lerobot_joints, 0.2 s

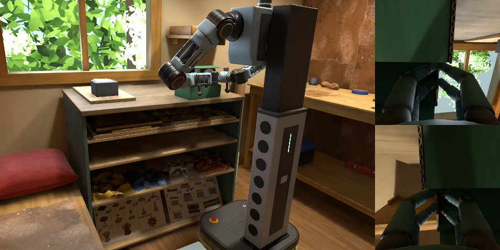R joints 61 41 -114 123 -35 -93 21, 473 -121 961, 99 -1 -14, 1 100 0, 0, tips 19 -6 131, 19 7 131, -19 6 131, -19 -7 130. L joints 26 38 -79 120 -50 -77 1, 476 88 963, 99 -2 -14, 1 100 -1, 0, tips 19 7 130, 19 -6 130, -19 -7 130, -19 7 130. Torso joints 747. Base. Camera -798 1043 1180, 76 -58 -29, -60 -80 4
{"right_j1.pos": 60.7, "right_j2.pos": 41.3, "right_j3.pos": -114.0, "right_j4.pos": 123.2, "right_j5.pos": -35.2, "right_j6.pos": -92.9, "right_j7.pos": 20.8, "right_grip.pos": 0, "right_thumb_x.pos": 18.6, "right_thumb_y.pos": -6.5, "right_thumb_z.pos": 130.7, "right_index_x.pos": 18.6, "right_index_y.pos": 6.6, "right_index_z.pos": 130.6, "right_middle_x.pos": -18.6, "right_middle_y.pos": 6.5, "right_middle_z.pos": 130.6, "right_ring_x.pos": -18.6, "right_ring_y.pos": -6.8, "right_ring_z.pos": 130.3, "left_j1.pos": 26.1, "left_j2.pos": 38.3, "left_j3.pos": -78.7, "left_j4.pos": 120.3, "left_j5.pos": -49.8, "left_j6.pos": -76.9, "left_j7.pos": 0.9, "left_grip.pos": 0, "left_thumb_x.pos": 18.6, "left_thumb_y.pos": 7.1, "left_thumb_z.pos": 130.3, "left_index_x.pos": 18.6, "left_index_y.pos": -6.1, "left_index_z.pos": 130.2, "left_middle_x.pos": -18.6, "left_middle_y.pos": -6.8, "left_middle_z.pos": 130.0, "left_ring_x.pos": -18.6, "left_ring_y.pos": 6.7, "left_ring_z.pos": 130.1, "t1.pos": 747.5, "forward.pos": 0.0, "left.pos": 0.0, "turn_left.pos": 0.0}

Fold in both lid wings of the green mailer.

{"right_j1.pos": 60.6, "right_j2.pos": 41.1, "right_j3.pos": -113.9, "right_j4.pos": 123.2, "right_j5.pos": -35.1, "right_j6.pos": -93.0, "right_j7.pos": 20.6, "right_grip.pos": 0, "right_thumb_x.pos": 18.5, "right_thumb_y.pos": 8.8, "right_thumb_z.pos": 122.7, "right_index_x.pos": 18.6, "right_index_y.pos": -16.0, "right_index_z.pos": 117.4, "right_middle_x.pos": -18.6, "right_middle_y.pos": -16.9, "right_middle_z.pos": 116.6, "right_ring_x.pos": -18.6, "right_ring_y.pos": 14.7, "right_ring_z.pos": 118.2, "left_j1.pos": 26.1, "left_j2.pos": 38.2, "left_j3.pos": -78.7, "left_j4.pos": 120.1, "left_j5.pos": -49.8, "left_j6.pos": -77.0, "left_j7.pos": 0.8, "left_grip.pos": 0, "left_thumb_x.pos": 18.6, "left_thumb_y.pos": 8.7, "left_thumb_z.pos": 130.3, "left_index_x.pos": 18.6, "left_index_y.pos": -6.6, "left_index_z.pos": 130.2, "left_middle_x.pos": -18.6, "left_middle_y.pos": -8.3, "left_middle_z.pos": 130.0, "left_ring_x.pos": -18.6, "left_ring_y.pos": 7.2, "left_ring_z.pos": 130.1, "t1.pos": 747.4, "forward.pos": 0.1, "left.pos": 0.0, "turn_left.pos": 0.0}
